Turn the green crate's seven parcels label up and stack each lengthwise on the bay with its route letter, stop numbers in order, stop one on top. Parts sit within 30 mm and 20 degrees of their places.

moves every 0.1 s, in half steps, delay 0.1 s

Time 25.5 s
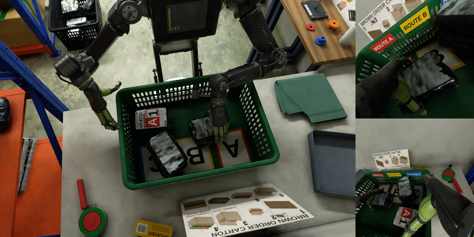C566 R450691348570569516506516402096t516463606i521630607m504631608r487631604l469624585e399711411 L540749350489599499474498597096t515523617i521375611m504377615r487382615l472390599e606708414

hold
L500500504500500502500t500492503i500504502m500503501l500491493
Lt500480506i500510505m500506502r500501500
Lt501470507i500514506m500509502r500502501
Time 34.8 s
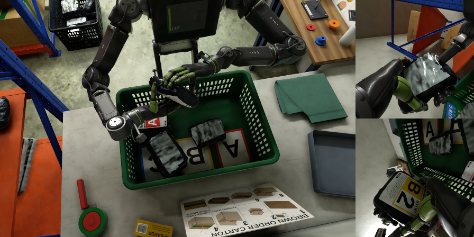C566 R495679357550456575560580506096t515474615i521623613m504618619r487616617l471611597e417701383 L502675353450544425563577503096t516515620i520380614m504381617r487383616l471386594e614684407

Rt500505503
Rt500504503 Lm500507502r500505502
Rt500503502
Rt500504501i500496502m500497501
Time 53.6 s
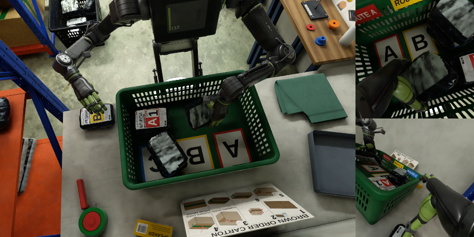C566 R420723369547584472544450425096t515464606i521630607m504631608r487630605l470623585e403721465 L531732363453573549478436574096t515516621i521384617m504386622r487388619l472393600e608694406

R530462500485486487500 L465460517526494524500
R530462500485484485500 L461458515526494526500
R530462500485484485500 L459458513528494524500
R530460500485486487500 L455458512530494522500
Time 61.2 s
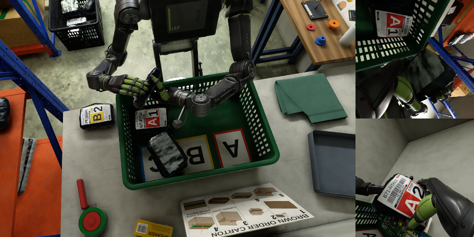C566 R469691364589533468526406476096t516480620i520613620m504611624r487611620l472601604e423737445 L473689369422465551530406482096t514519619i519378613m503381620r486383617l472390598e569703395

Lt501513490i502492492m501490489r502490490l499492492
Lt499506494i501496497m500497496r501495495l499495495
Rt497527505i500478506m501486502 Lt499502497i500500501m500501501r500499499l499497496
Li500503504
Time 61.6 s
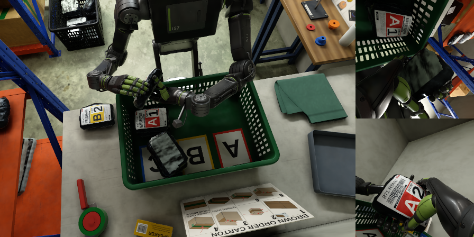C566 R470691364589533468526406476096t516480620i521613621m504611624r487610620l472601604e423737445 L473688369422465551530406482096t515534609i521369605m504370608r488371606l470378587e569703395

Lm500501501
Li500502502
Ll500500501
hold
Ll500499500
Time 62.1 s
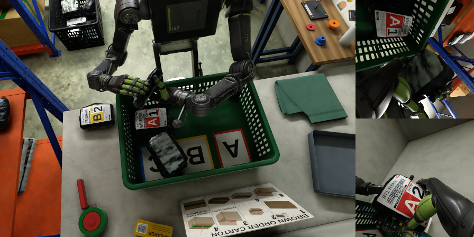C566 R470691364589533468526406476096t516480620i521613621m504611624r488610620l473601604e423737445 L473688369422465551530406482096t515535608i521372609m504371610r488371606l470376585e569703395

hold
R498494506t496526505m501487502r500493502 L516504495
R491492509 L543514480
R483490511 L560522471494502500500l500499499
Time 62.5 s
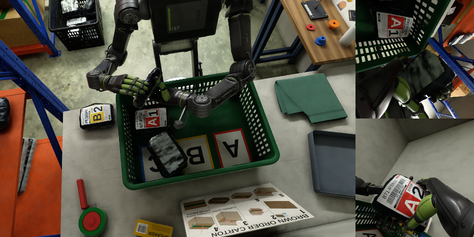C566 R469691364589533468526406476096t515480620i521612621m504611624r488610620l473601604e423737445 L475690368422465551530406482096t515535608i521372609m504371610r488371606l470377586e570703395

R475488514 L559524467482508499500
R467490513504502502500 L546520470472512498500
R457496510508506505500 L528514478468514499500
R447500508511508509500 L517510483466516499500
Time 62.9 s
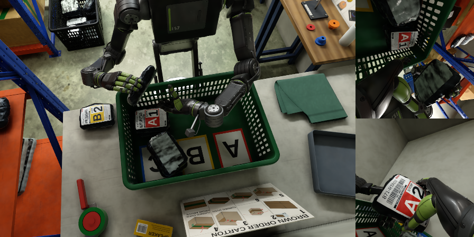C566 R462689366588535467527407474096t515479620i521612621m504611624r487610620l473601604e421736447 L487695361425474561529404494096t515535608i521372609m504371610r488371606l470376585e573701394

R442502505513510511500 L513508483466516499500
R442506501517512513500 L513508483468516497500
R442510499517512513500 L511506483468516497500
R444510499517512513500 L511506483468516499500e489462485
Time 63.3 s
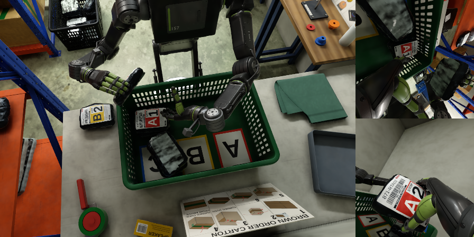C566 R449692366581546465532413461096t515480620i521612621m504611624r487610620l473601604e413732451 L490698357433492574528405514096t515535608i521372609m504371610r488371606l470376585e570694390

R444512499517512513500 L511506483468516499500e495456484
R446512500517512513500 L509504483466518499500e493454487
R448514500517512513500r500492503l500499500 L507504483466518499500e491456489
R450514500517512515500 L507504483468516499500e489458487
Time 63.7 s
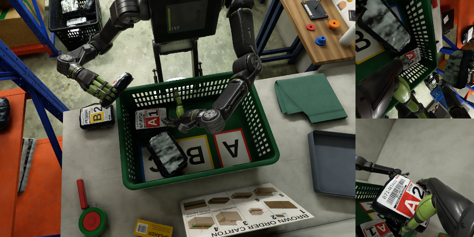C566 R436696366573558464536423448096t515480620i521612621m504611624r487610620l473601604e406726454 L492700353444512582530411534096t515535608i521372609m504371610r488371606l470376585e569685387

R450516498519514514500 L509504483468516497500e491462491
R452516500517514513500r500490503 L506504481468518497500e487458493
R452516500517514513500 L506504481468518499500e485462491
R454516502517512513500 L506502481470518498500e486464495
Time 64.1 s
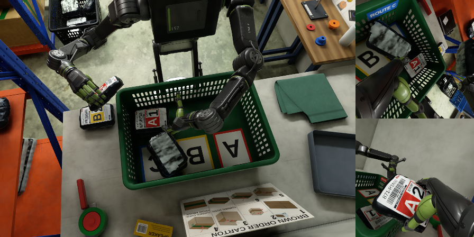C566 R424701365564569466537434434096t515479620i521612621m504611624r487610621l473599605e400720458 L493703349455533583534420550096t515535608i521372609m504371610r488371606l470376585e567676385

R456518502517512515500 L506504479470518498500e484466495
R458522501517512515500e477470512 L506504477468518499500e486470497
R460522503517512513500 L506504479468518499500e488476497
R462522503517514515500t497526505m501488501r501489503l499502499 L506502479468520499500e488476499
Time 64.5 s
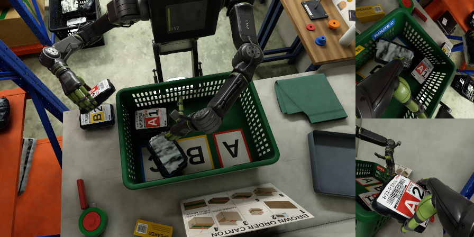C566 R414707365553580471536448423096t515479619i521612621m504610624r487609621l473599605e395715460 L495705343467553579541433562096t515535608i521372609m504371610r488371606l470376585e564669384

R464526505517514515500 L506504477468520499500e488480499
R466528505517512515500 L506504477468520497500
R468530505519512514500 L506504475470518496500
R470534506517512515500 L504504476470518498500
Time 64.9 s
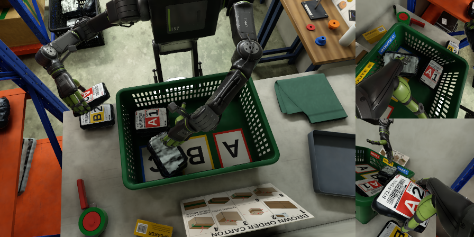C566 R405714366542588478533462413096t515479620i521612621m504611624r488610621l473600605e392710462 L496707337480571568550448569096t515535608i521372609m504371610r488371606l470376585e562665384

R475538508517512515500 L504504474468520499500
R481538510517512515500 L504504476468520497500
R485538509515510515500 L504506476470520496500
R487540509515508513500 L502506476470520498500
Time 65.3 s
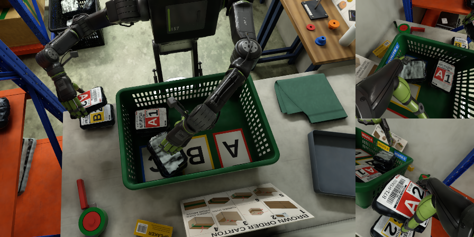C566 R399723367530594487528478407096t516479620i521612621m504611624r488610621l473600605e390707464 L497709330491585552560463571096t515535608i521372609m504371610r488371606l470376585e561664384

R489540509513508513500 L500506474470520498500
R491538511513508513500e497486508 L500508472470520496500
R493538513513508511500t496525505l499500500e497486508 L500508472470520496500
R495536510511506511500 L498508474470518496500
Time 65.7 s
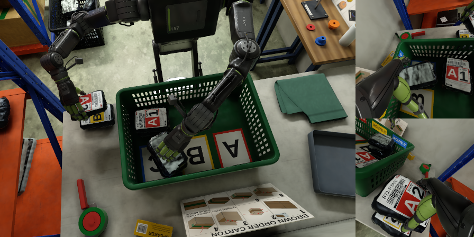C566 R396733369521598496524491403096t516479620i521612621m504611624r488610621l473600604e389705466 L497711323500595532570477568096t515535608i521372609m504371610r488371606l470376585e560664384

R497536510509506511500 L496512474468518497500
R499532508509504509500 L494514474468518497500
R499532508507504507500 L494516476470518496500
R498522506504502506500 L492520481474516498500
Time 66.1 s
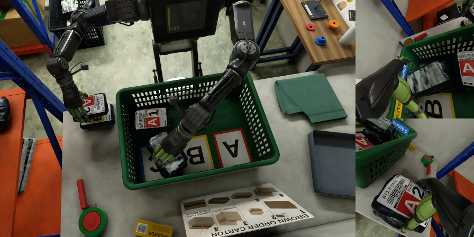C566 R395741371514599502521499402096t516479620i521612621m504610624r488609621l472600605e389703467 L496714316505599512578489562096t515535608i521372609m504371610r488371606l470376585e560665384

L491528487478514498500
L495524492484510499500
L498510500492504501500
hold
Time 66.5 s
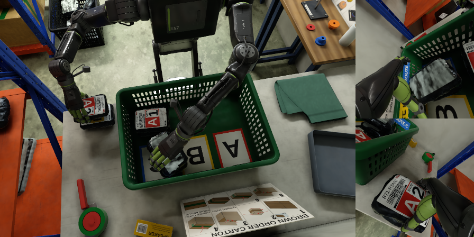C566 R395744372512599504520501402096t516479620i521612621m504610624r488610621l472600605e389703467 L494720312507600494584497555096t515535608i521372609m504371610r488371606l470376585e561669384

hold
L502496502
hold
hold
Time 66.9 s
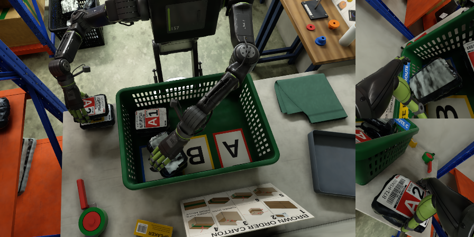C566 R395744372512599504520501402096t516479620i521612621m504610624r488610621l472600605e389703467 L494720312507600494584497555096t515535608i521372609m504371610r488371606l470376585e561669384

R502508504500502500500
R504522504
R504526506
R504522504
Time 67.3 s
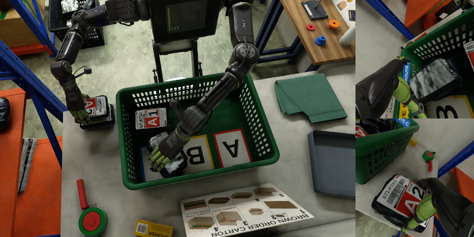C566 R395748372512599504519501402096t516479620i521612621m504610624r488610621l472600605e390704468 L494720312507600494584497555096t515535608i521372609m504371610r488371606l470376585e561669384

R504518504
R502516504
R500512502t496524504m501489501r500488503
R500508502
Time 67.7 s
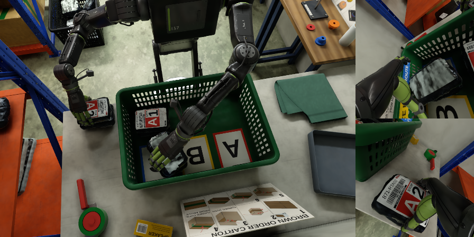C566 R396752372512599504519501402096t516479620i521612621m504610624r488610621l472600605e391706468 L494720312507600494584497555096t515535608i521372609m504371610r488371606l470376585e561669384

R502506502
hold
Rt494524504l500499501
hold
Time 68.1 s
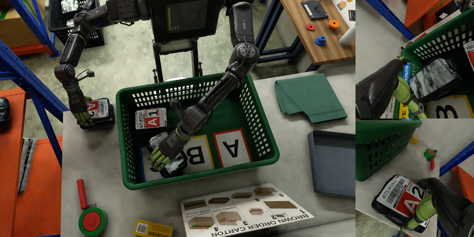C566 R396753372511599503519501402096t517479620i521612621m504611624r487609621l473600604e391706468 L495720312507600494584497555096t515535608i521372609m504371610r488371606l470376585e561669384

R502506504t496519504i499484505m500492501r500492502
Rt498506502i500495502m500497501r500497501l500499500
Rt500499499i500501499m500501499r500501499
Rt500497498i500503498m500503498r500503498l500502499
Rt499495496i500504497m500505497r500504497l500504498
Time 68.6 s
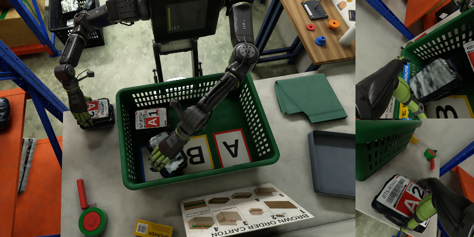C566 R395753372511599503519501402096t517478619i521614620m504612623r487611620l473601604e391706468 L494720312507600494584497555096t515535608i521372609m504371610r488371606l470376585e561669384

Rt499490493i500514489m500510492r500515489l498518485
Rt498488489i500512490m500514489r500513491l498519483
Rt498494494i500507494m500510492l499513488
Rt499499497m500505496r500505496l499504496
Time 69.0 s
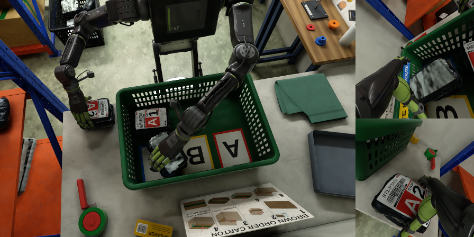C566 R396754372512599503519501402096t516467611i521626611m504622615r487624611l472616593e391707468 L494720312507600494584497555096t515535608i521372609m504371610r488371606l470376585e561669384

Rr500503497l499503496
Rt500501500
Rl499503497
hold
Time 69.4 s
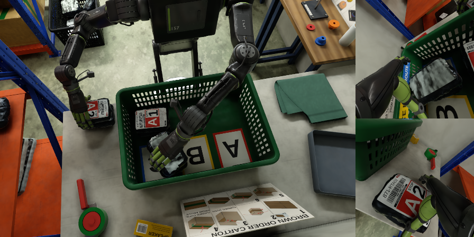C566 R396754372512599504519501402096t515466608i521627610m504627611r487628607l471621589e391707468 L494720312507600494584497555096t515535608i521372609m504371610r488371606l470376585e561669384

hold
hold
hold
R500494502 L502500504
R500480502 L498520506
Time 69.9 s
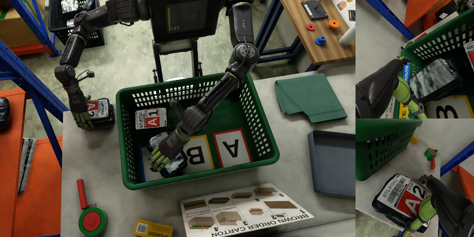C566 R396754372512599504519501402096t515466609i521627610m504627611r487628607l470623586e391707468 L494720312507600494584497555096t515535608i521372609m504371610r488371606l470376585e561669384

R502462502 L497540510
R502450502 L495548512e496516502
R502442502 L497546510498500500500e494520500
R502442502 L499540508e492524501
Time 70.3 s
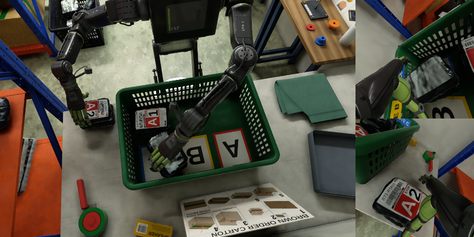C566 R395746372512599503519501402096t515466609i521627610m504627611r487628607l470623586e390705468 L493729313507600494584497555096t515535608i521372609m504371610r488371606l470376585e561672384

R502444502 L499536508e490522501
R502448502 L500530504
R502456502 L500524504
R502474502 L502514504
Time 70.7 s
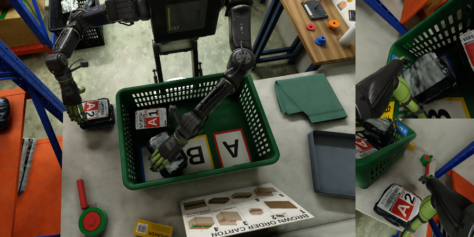C566 R395734372512599503519501402096t515466609i521627610m504627611r487628607l470623586e388702467 L493736314507600494584497555096t515535608i521372609m504371610r488371606l470376585e560677385

R502490504
hold
hold
Lt500497503i500506504m500505504r500505504l501505505
Lt500495505
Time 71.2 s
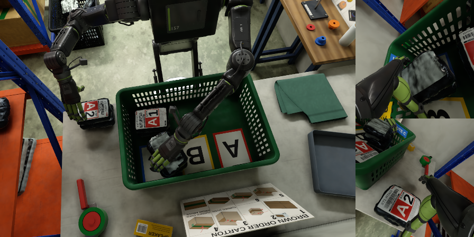C566 R396733372512599504519501402096t515466609i521627610m504627611r487628607l470623586e387701466 L493738314507600493584498555096t515535608i521372609m504371610r488371606l470377585e560678385

Li500505504m500505504r500505504
Lt500496503i500503503m500505504r500505504l501502502
Li500503503m500505504r500504504
Lt500498501i500504503m500505503r500505504
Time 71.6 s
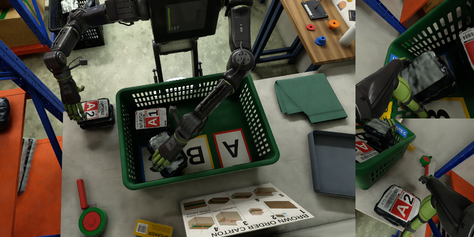C566 R396733372512599504519501402096t515466609i521627610m504627611r487628607l470623586e387701466 L493738314507600493584498555096t515529613i521379614m504379616r488378612l471382591e560678385

Lt500498502i500505504m500505504r500505504l500502502
Lt500497502i500501500m500504503r500506504l500502502
Lt500496502i500499499m500504503r500506504l500502502
Lt500496502m500505503r500506503l500503503
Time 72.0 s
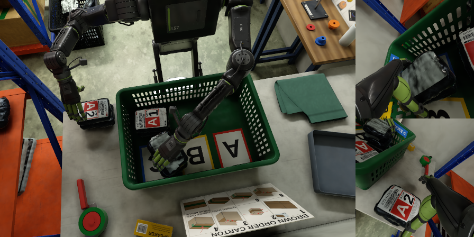C566 R396733372512599504519501402096t515466609i521627610m504627611r487628607l470623586e387701466 L493738314507600493584498555096t515526616i521381616m504384620r488385617l472384593e560678385

Lt500496502m500501500r500506503l500503503
Lt500496502m500499499r500506503l500504503
Lt500497502r499500500l500505504
Lt500496502i500503502m500502501
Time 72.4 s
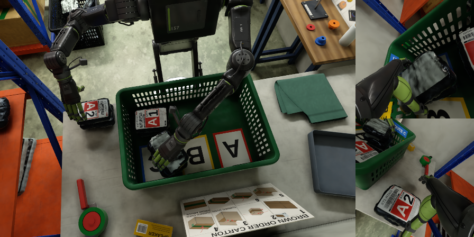C566 R396733372512599504519501402096t515466609i521627610m504627611r487628607l470623586e387701466 L493738314507600493584498555096t515521618i521380615m504385621r488389620l472389597e560678385

Lt501485505i500509504m500506502r500500499
Lt501472506i499515505m500510502r500503501
Lt501470506i499514505m500510502r501506502
Lt500471505m500512502l500501501
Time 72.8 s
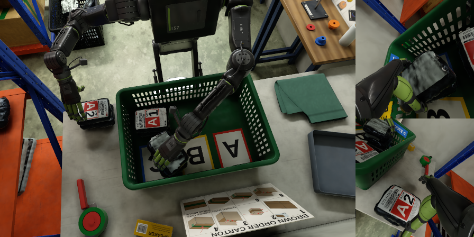C566 R396733372512599504519501402096t515466609i521627610m504627611r487628607l470623586e387701466 L493738314507600493584498555096t515516620i521385618m504387621r487388619l472391599e560678385

Li500513505r501507502
hold
Lt499472505
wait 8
Lt498472504r500507502
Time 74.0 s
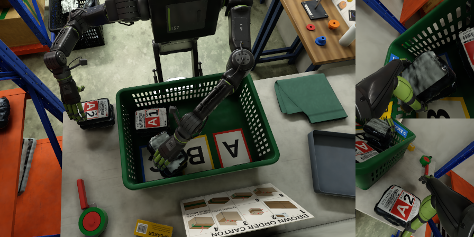C566 R396733372512599504519501402096t515466609i521627610m504627611r487628607l470623586e387701466 L493738314507600494584497555096t515515621i521385618m504387621r487388619l472392600e560678385

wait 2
R518490495503500490500t500497497i500503497m500503497r500503498l499502497 L500486502
R535484487506498477500 L500470502t497473504i501514505m501513503
R547480482508498471500t500498498i500502498 L500448504498502500500
R553476484509498467500 L499430508496506502500
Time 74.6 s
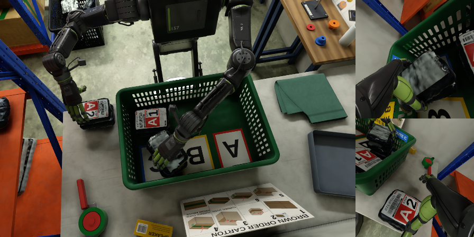C566 R401731370523597507520502402096t515464606i521630607m504630608r487631605l470623586e386701464 L493734314507600493584497554096t515515621i521384618m504386621r487388619l472392600e560677385

R557474483509496465500 L494424519493514507500
R557472483509496465500 L492426527487524511500e542474501
R557468481511496465500e487490461 L496432526483528513500t496474504r500508503
R555466481511496465500e489488461 L502436522481528516500
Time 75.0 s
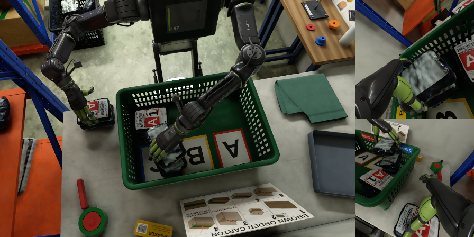C566 R414725366546587515524504403096t515464606i521630607m504630608r487631605l470623586e384700456 L491719318501599485590506543096t515515621i522385618m504386622r487388619l472392600e567670384

R553466482511496467500 L504440520479528516500
R553464482511496467500 L504444522477528514500r500510503
R553462484513496467500 L506448524475526514500
R551460484513494467500 L508448525475526514500
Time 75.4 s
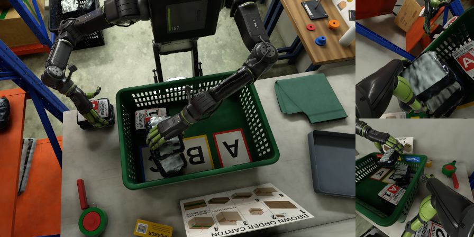C566 R426718362566571524528506404096t515464606i521630607m504630608r487631605l470623586e382698447 L491707321486594470596521521096t514516621i522385618m504387622r487388619l472392600e578670386

R551460486515494467500 L510450529475526512500
R549462486515494469500 L511452531473524512500
R545462488516494471500 L509456533473522512500t498474504i499513504
R545464490518492470500 L509454535471520512500
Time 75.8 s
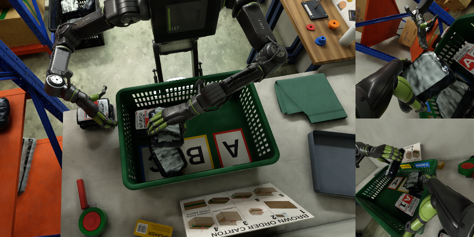C566 R437709358579550536536510407096t515464606i521630607m504630608r487631605l470623586e381696438 L492696326471585456595532497096t514516620i522385618m504387622r487388619l472392600e587673389

R546466492520492470500 L509456539469520511500e536514517
R544468494520492470500 L510458543469518509500e531510515
R542468495520490470500 L508460548469518509500e532512517
R542470495520490472500 L506460548467516509500
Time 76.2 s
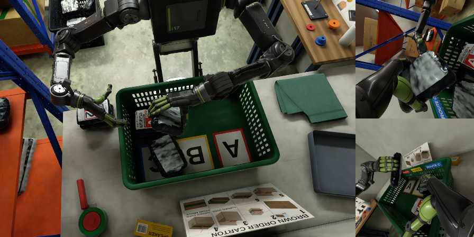C566 R447701357585525547545514412096t515464606i521630607m504630608r487631605l470623586e382695430 L493687334458570442591535476096t515516620i521385618m504387622r487388619l472392600e596677393

R544472494520488472500 L506460550465514509500
R546474494522488474500 L504462554464512507500
R548474494522488474500 L505464556464510507500
R550474494520486474500 L503464556464510507500
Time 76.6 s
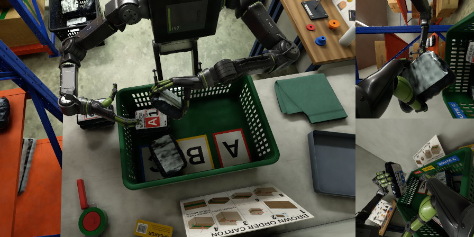C566 R456694355582499557556518419096t515464606i521630607m504630608r487631605l470623586e387700422 L493679344448550431585531458096t515516621i521385618m504387622r487388619l472392600e603680397

R556476495520484476500 L501466556466508507500
R558476495520484476500 L500468552468506507500
R558478497520484478500e555546463 L500470548470506506500t497475504r500510503
R558480499518484480500 L500472546472504506500
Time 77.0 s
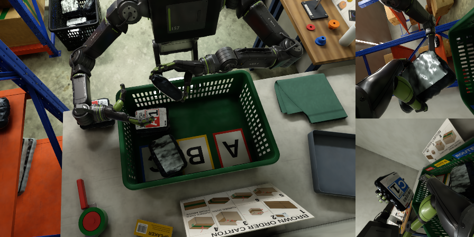C566 R466689354574478564568518428096t515464606i521630607m504630608r487631605l470623586e395708413 L493672354443531424582523448096t515516621i521385618m504387622r487388619l472392600e608681401

R556484501515484483500 L501476542474504506500
R548486504511488485500 L501480536480504506500
R530490504507494491500 L500486522488502503500
R510494503
